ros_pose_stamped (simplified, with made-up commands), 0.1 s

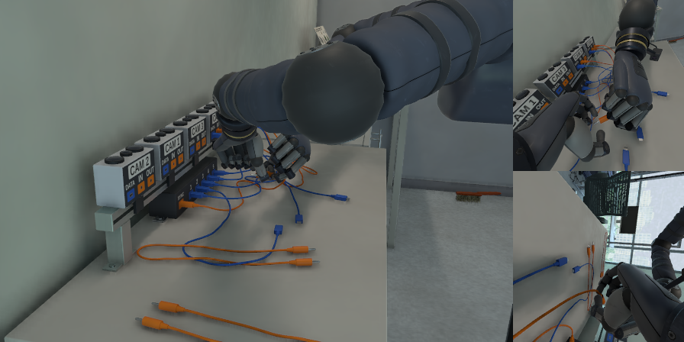R 429 71 87, 59 46 -66, -61 79 0, 0, tips 17 36 106, 19 54 108, 7 44 67, -10 42 59, -22 41 54. L 444 92 97, -24 -24 -94, -61 79 -5, 16, tips 17 -25 106, 17 -68 107, 6 -44 74, -10 -42 64, -21 -38 59. Base. Camera 198 952 397, 26 -91 -31, -96 -28 1
right_pose: {position: {x: 0.4294, y: 0.0706, z: 0.0866}, orientation: {x: -0.296, y: 0.863, z: 0.133, w: 0.387}}
right_gripper: {position: 0.0000}
right_thumb: {thumb_x: 0.0174, thumb_y: 0.0364, thumb_z: 0.1058}
right_index: {index_x: 0.0194, index_y: 0.0535, index_z: 0.1077}
right_middle: {middle_x: 0.0066, middle_y: 0.0441, middle_z: 0.0665}
right_ring: {ring_x: -0.0103, ring_y: 0.0417, ring_z: 0.0593}
right_little: {little_x: -0.0216, little_y: 0.0408, little_z: 0.0539}
left_pose: {position: {x: 0.4438, y: 0.0924, z: 0.0966}, orientation: {x: 0.313, y: -0.934, z: 0.079, w: 0.154}}
left_gripper: {position: 0.0161}
left_thumb: {thumb_x: 0.0172, thumb_y: -0.0250, thumb_z: 0.1059}
left_index: {index_x: 0.0172, index_y: -0.0683, index_z: 0.1075}
left_middle: {middle_x: 0.0064, middle_y: -0.0439, middle_z: 0.0738}
left_ring: {ring_x: -0.0097, ring_y: -0.0420, ring_z: 0.0644}
left_little: {little_x: -0.0213, little_y: -0.0385, little_z: 0.0591}
base: {forward: 0.0000, left: 0.0000, turn_left: 0.000}

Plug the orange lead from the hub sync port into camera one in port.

right_pose: {position: {x: 0.4288, y: 0.0710, z: 0.0871}, orientation: {x: -0.292, y: 0.864, z: 0.131, w: 0.388}}
right_thumb: {thumb_x: 0.0174, thumb_y: 0.0393, thumb_z: 0.1048}
right_index: {index_x: 0.0198, index_y: 0.0506, index_z: 0.1060}
right_middle: {middle_x: 0.0066, middle_y: 0.0441, middle_z: 0.0664}
right_ring: {ring_x: -0.0103, ring_y: 0.0417, ring_z: 0.0585}
right_little: {little_x: -0.0211, little_y: 0.0406, little_z: 0.0539}
left_pose: {position: {x: 0.4455, y: 0.1390, z: 0.1129}, orientation: {x: 0.314, y: -0.936, z: 0.073, w: 0.143}}
left_gripper: {position: 0.0160}
left_thumb: {thumb_x: 0.0171, thumb_y: -0.0249, thumb_z: 0.1065}
left_middle: {middle_x: 0.0065, middle_y: -0.0440, middle_z: 0.0733}
left_ring: {ring_x: -0.0097, ring_y: -0.0410, ring_z: 0.0646}
left_little: {little_x: -0.0212, little_y: -0.0394, little_z: 0.0597}
base: {forward: 0.0002, left: 0.0000, turn_left: 0.000}
